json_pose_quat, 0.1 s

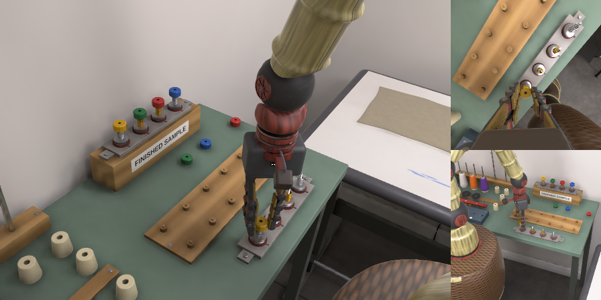R 363 -150 66, 0 0 -100, -75 -66 0, 26. Camera 147 349 623, 42 -68 -60, -82 -57 7
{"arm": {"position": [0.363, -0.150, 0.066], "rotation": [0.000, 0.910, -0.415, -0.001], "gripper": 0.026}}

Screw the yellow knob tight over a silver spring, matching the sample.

{"arm": {"position": [0.363, -0.150, 0.065], "rotation": [0.001, 0.785, -0.619, -0.001], "gripper": 0.020}}
